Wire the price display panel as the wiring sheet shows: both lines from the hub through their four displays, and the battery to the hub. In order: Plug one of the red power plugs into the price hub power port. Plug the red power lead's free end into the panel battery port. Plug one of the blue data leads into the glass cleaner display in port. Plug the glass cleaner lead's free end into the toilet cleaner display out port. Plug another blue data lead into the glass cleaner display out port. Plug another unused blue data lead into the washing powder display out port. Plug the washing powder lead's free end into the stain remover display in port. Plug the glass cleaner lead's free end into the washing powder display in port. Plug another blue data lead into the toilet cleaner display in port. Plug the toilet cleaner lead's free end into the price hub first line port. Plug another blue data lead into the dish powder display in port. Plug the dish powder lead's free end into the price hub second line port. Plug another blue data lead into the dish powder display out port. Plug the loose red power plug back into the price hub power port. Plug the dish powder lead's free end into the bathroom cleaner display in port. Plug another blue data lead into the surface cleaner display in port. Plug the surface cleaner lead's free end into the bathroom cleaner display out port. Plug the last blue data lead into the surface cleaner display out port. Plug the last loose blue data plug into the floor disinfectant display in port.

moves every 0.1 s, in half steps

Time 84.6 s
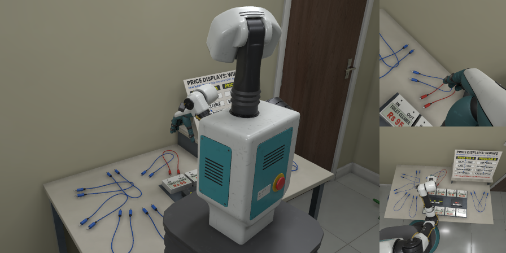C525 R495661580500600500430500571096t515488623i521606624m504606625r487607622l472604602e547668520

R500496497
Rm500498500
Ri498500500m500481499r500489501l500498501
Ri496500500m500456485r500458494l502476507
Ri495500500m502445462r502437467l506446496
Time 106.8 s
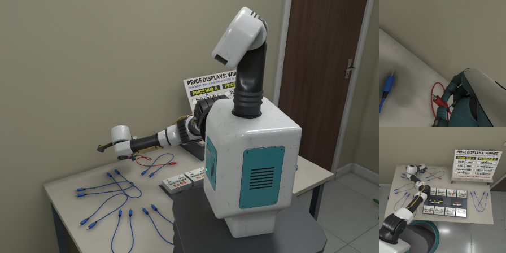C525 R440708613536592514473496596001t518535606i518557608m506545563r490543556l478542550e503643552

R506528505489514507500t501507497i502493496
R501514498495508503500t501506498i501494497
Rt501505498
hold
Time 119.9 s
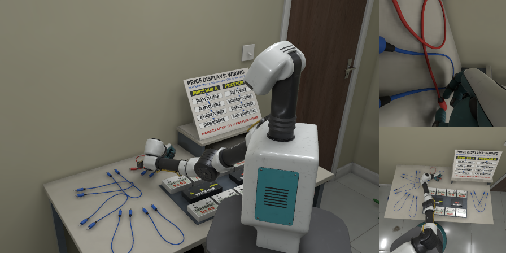C525 R484722625562576519470501595009t518530606i518564608m506543574r490540566l479539560e522672540

R501506498
hold
hold
hold
Rt500505500i500495500
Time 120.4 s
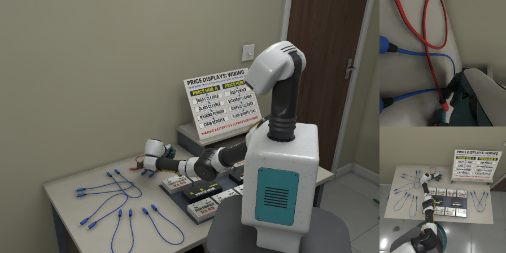C525 R484723625562576519470500595009t517530606i518564607m506543574r490540566l479539560e521672540

hold
hold
Ri500495500
Rt500501500
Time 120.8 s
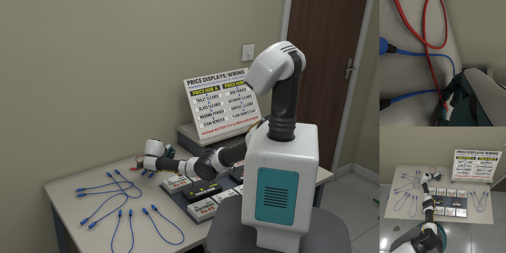C525 R484723625562576519470500595002t517534606i518559608m506543574r490540566l479539560e521672540

Rt500498500i500500501
Rt501503498i501496498m500500499r500501499l500500499
Rt501508496i502492496m500500497r500500497l501500497
Rt501511494i502489494
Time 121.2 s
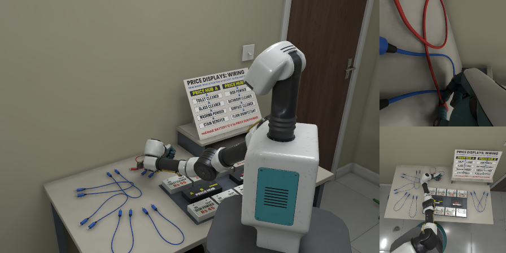C525 R484723625562576519470500595001t518535606i519558607m506543572r490540564l479539558e521672540

Rm500500497r500500497l501501497
R502496494t501511495i502489495m500500497r500500497l501500497
R504488495m500500497r500500497l500500498
R502476497m500500497r500500497l500500498
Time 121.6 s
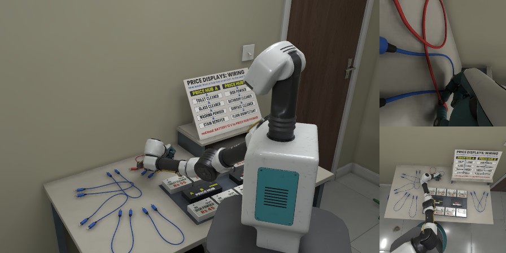C525 R484722625562576519470501595001t517535606i519558608m507543568r490540560l479539554e521672540

R502462497t501508496i501491496m500500497r500501497l500500498
R502452497t501505498i500494497m500500497l500501498
R502442497m500500497r500501498l500501498
R501450498m500501498
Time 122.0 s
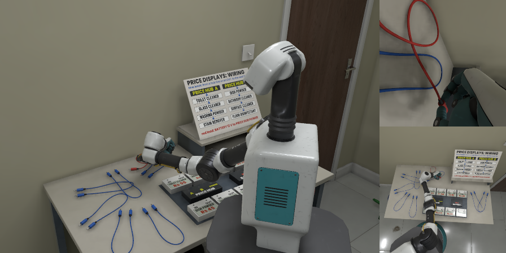C525 R484714625562576519470500595001t518534607i519557608m507543565r491541558l479540552e523673541

R501470498m500501498r499501499l500501499
hold
hold
Rt500506497m500501500r500502499l500501499
R502494497
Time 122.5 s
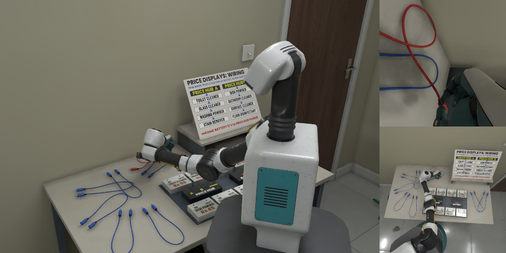C525 R484711625562576519470501595002t518534607i518557608m507545563r490542556l478541551e523673542

R508482496505504504500
R518468496510508510500
R528466497515514517500
R538472494518518522500
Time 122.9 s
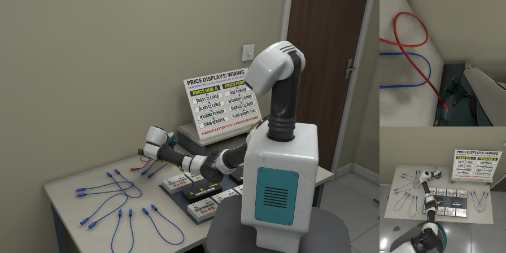C525 R487707625557579521475493597002t517534607i518557608m507545563r490543556l478542550e528676542

R539478490520518526500
R538480484522516527500
R536482480521516529500t500507496i501493496
R536484477519516528500t501509495i502492495
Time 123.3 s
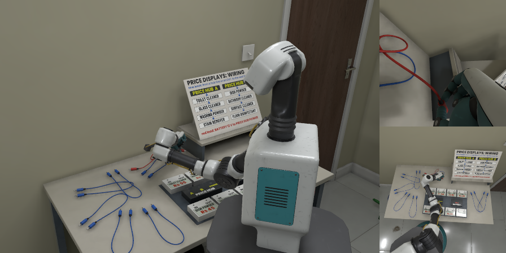C525 R494703623544586527490475596002t517534607i518557608m507545563r490543556l478542550e541682542

R535484474519514528500t501510495i502491495
R534484470518512529500t501511494i502490494
R534484466518510532500t501507496i501493496
R534484463518510532500t501508495i501492495
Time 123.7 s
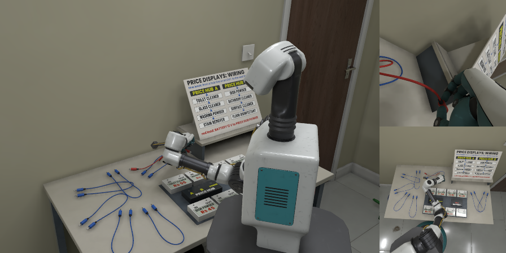C525 R499701618529589534504463593002t517535606i519557608m507545563r490543556l478542550e555687542

R532486459517508534500t501507496i502493496
R532484456514508534500t501509496i502492496
R532484454511508534500t501510495i502491495
R531484451511506534500t501511494i501490494
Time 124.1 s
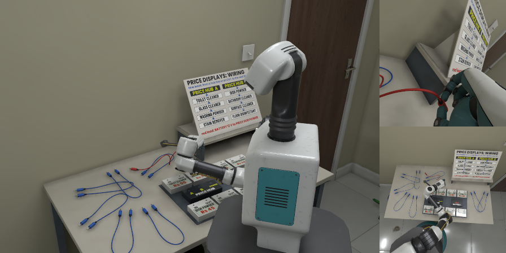C525 R506698609507589544522455587002t517535606i520557608m507545563r490543556l478542550e571689540

R531486448510504536500t501512494i501489493
R531486445507504536500
R529484447504504537500
R531486445504504537500
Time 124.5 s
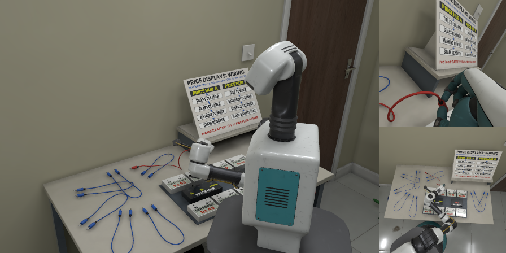C525 R512695598485586549536458583002t517535606i518557608m507545563r490543556l478542550e585688537

R528486445502504537500
R529488444500504538500t502510494i502490494
R529488447497504539500t502511494i502489494
R530492449496504538500i502490494
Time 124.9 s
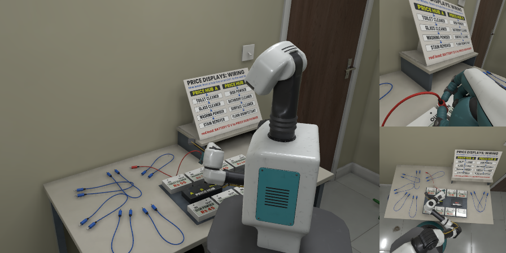C525 R518693587463578551548469582002t517535606i518557608m507545563r490543556l478542550e599685533

R528496451494506536500t501507497i501493497m500500499
R527502455494508536500t501506497i501495497
R524516460494508533500
R522530469495506529500
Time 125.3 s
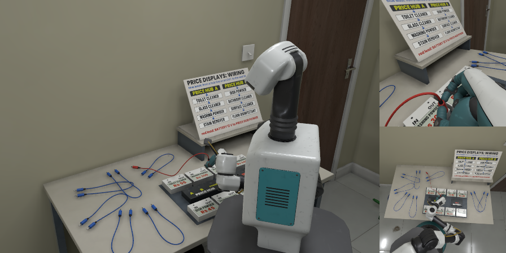C525 R523693579447568550558486580002t517535606i518557608m507545562r490543556l478542550e611682526

R513544480497504520500
R506548489499502512500
R501532496
hold
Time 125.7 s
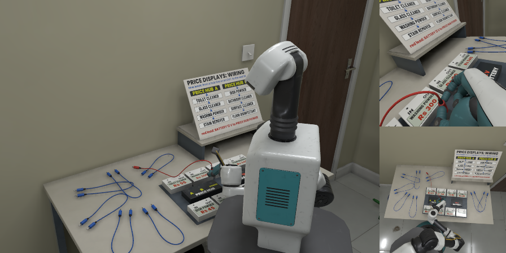C525 R526702576441563551561494579002t517535606i518557608m507545562r490543556l478542550e615682518

hold
hold
R497498498
hold
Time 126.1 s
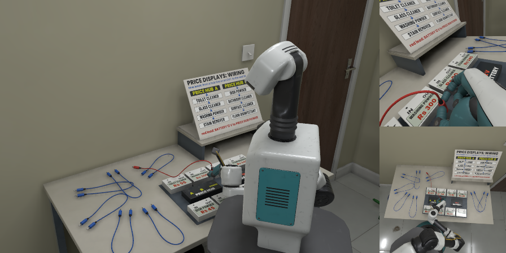C525 R526702576441563550561494579002t517535606i518557608m507545562r490543556l478542550e615682518

R496506499499500504500
R494516501497502508500
R494522501
R493522499499500502500
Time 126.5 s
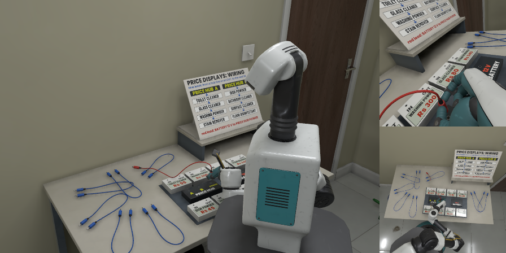C525 R525706576439562550562497579002t517535606i518557608m507545562r490543556l478542550e615682517

R496520499
R498516499
R498510499
R498508499
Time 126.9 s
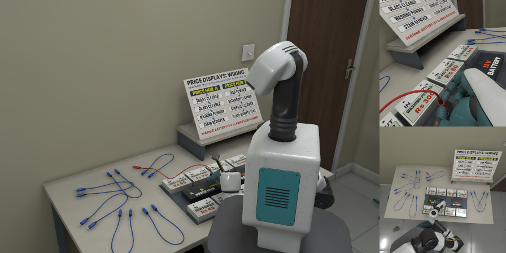C525 R525709577439562550562497579002t517535606i518557608m507545562r490543556l478542550e615683515

R497506498
R497506498
hold
hold
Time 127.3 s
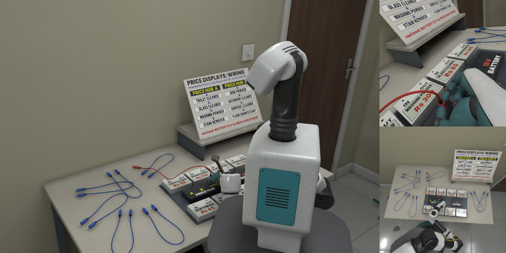C525 R525710576439562550562497579002t517535606i518558608m507545562r490543556l478542550e615684514

Rt500507497i501493497m500500501
Rt500506497i501494497
Rt500507496i501493496
Rt501513493i502488493m500500501r500500501l501500501
Rt502520488i504482488
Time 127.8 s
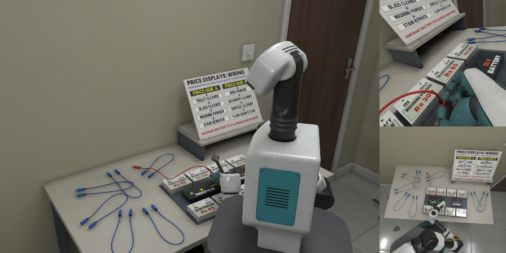C525 R525710576439562550562497579002t517535606i518558608m507545563r490543556l478542551e615684514

R498502499t504525483i506477483
R498504499t504526482i506476481
R498506499m500500499r500500499
hold
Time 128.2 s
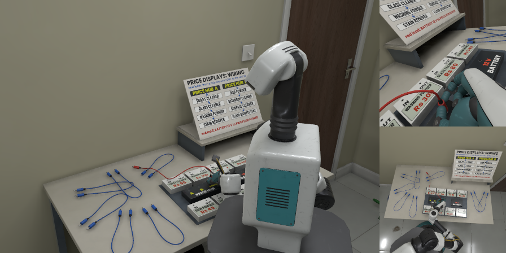C525 R525711576439562550562497579002t518535607i519558608m507545563r490543557l479542551e615683514

Rt503526481
hold
hold
R498504499492500494500
R498502499484500488500
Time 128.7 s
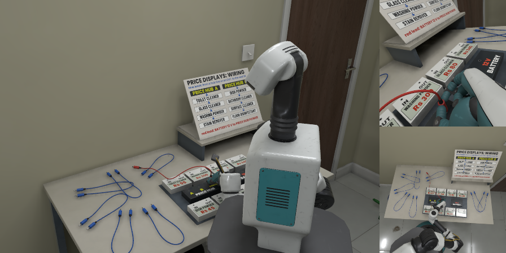C525 R525711576440563549561498579001t518535607i519558608m507545563r490543556l479542551e614683514

R498502499480500484500
R498502499482500484500
R500506497489500489500
R501510496
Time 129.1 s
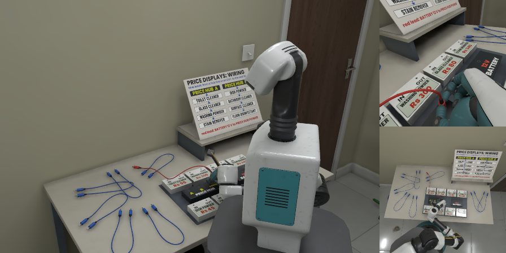C525 R525711576446574541561501579001t519535607i519558608m507545563r490543556l479542551e612683520

R499516494
R499522494
R498528496
R498530499
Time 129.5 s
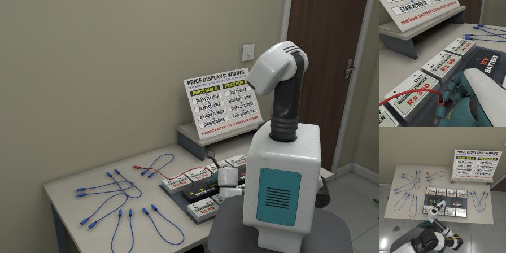C525 R526713576447574541561500579001t519535606i519558607m507545563r490543556l479542551e612684518

R496522499
R497518498
hold
R494516498
R496516499
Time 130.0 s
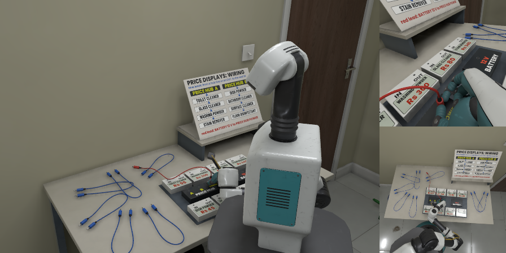C525 R526714576446574541561500579001t519536606i519558607m507545563r490543556l479542551e612684517

R494514501
R494508501
R496500502
R496496502
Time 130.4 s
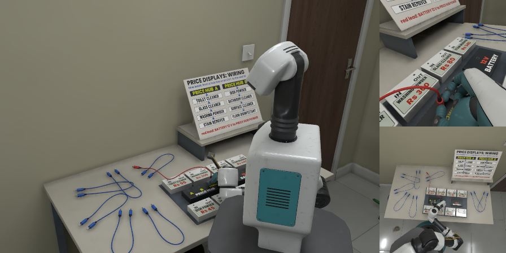C525 R526714576447574540561501579001t519536606i518558607m507545563r490543556l479542551e612684518

R494492501
hold
Rt502520487i505481487
R494494501t500507496i501493496
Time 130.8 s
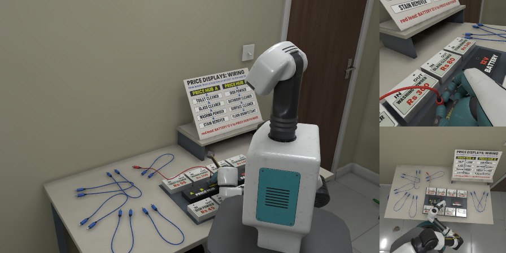C525 R526714576447575540561501579001t519536607i518557608m507545563r490543556l479542551e612684518

Rt500499500i500501500
Rt500497500i499503500
Rt501495500i500506499
Rt500494500i499507500m500499505r500498503l500499501
